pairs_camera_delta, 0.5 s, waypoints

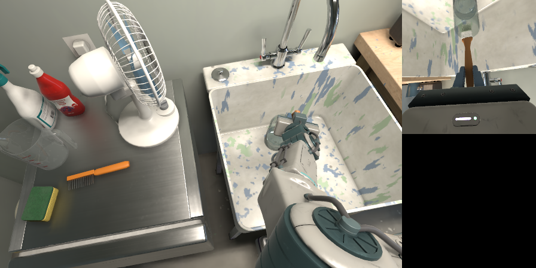R 295 -51 729, 29 -41 87, -95 -25 20, 18. Camera 1515, -7 -47 -88

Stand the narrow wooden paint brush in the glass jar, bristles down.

position x=+11 y=+34 z=+88 rotation rx=+2.6 ry=+0.5 rz=-0.4 grip=-18
